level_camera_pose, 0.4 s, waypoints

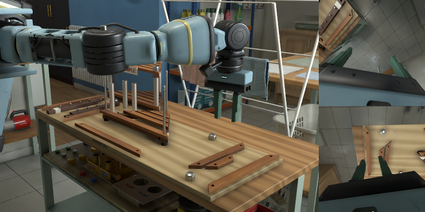R 174 311 939, 0 100 1, -81 0 59, 38. L -622 237 1706, 0 100 1, -98 0 20, 110. Base. Camera 510, 0 29 96, 100 0 0
R544578485500600501419500559038 L344559677500600501402500520110 B500500500

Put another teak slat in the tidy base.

R546594480500600500433500574038
